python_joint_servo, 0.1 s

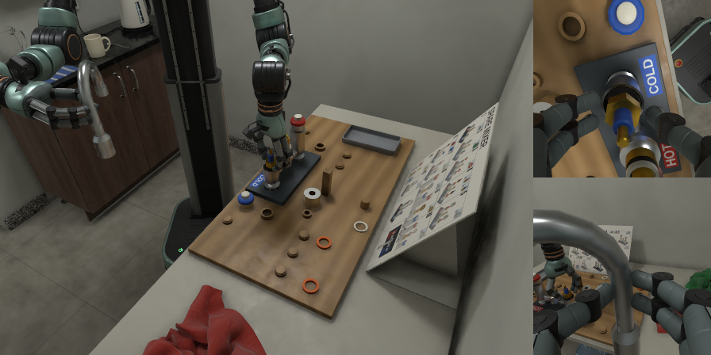R joints 30 3 74 81 -85 14, 605 -32 367, 14 97 -17, 99 -15 0, 13, tips 0 -15 144, 12 15 145, -12 15 145. L joints 3 14 99 14 -102 43, 433 310 119, 0 0 -100, -75 -66 0, 41, tips 0 30 145, 12 -28 146, -12 -29 146. Torso joints 930. Base. Camera 1230 341 717, -77 -4 -64, -3 100 -3
right.servo_j([0.518, 0.052, 1.286, 1.417, -1.484, 0.248])
right.gripper.move(0.013)
right.move_thumb(0.000, -0.015, 0.144)
right.move_index(0.012, 0.015, 0.145)
right.move_middle(-0.012, 0.015, 0.145)
left.servo_j([0.052, 0.242, 1.724, 0.246, -1.772, 0.756])
left.gripper.move(0.041)
left.move_thumb(0.000, 0.030, 0.145)
left.move_index(0.012, -0.028, 0.146)
left.move_middle(-0.012, -0.029, 0.146)
torso.move(0.930)
base.move(0.000, 0.000, 0.000)

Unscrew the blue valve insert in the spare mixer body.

right.servo_j([0.517, 0.052, 1.288, 1.417, -1.485, 0.252])
right.gripper.move(0.000)
right.move_thumb(0.000, 0.016, 0.125)
right.move_index(0.012, -0.015, 0.129)
right.move_middle(-0.012, -0.014, 0.130)
left.servo_j([0.047, 0.246, 1.729, 0.253, -1.763, 0.235])
left.move_thumb(0.000, 0.031, 0.145)
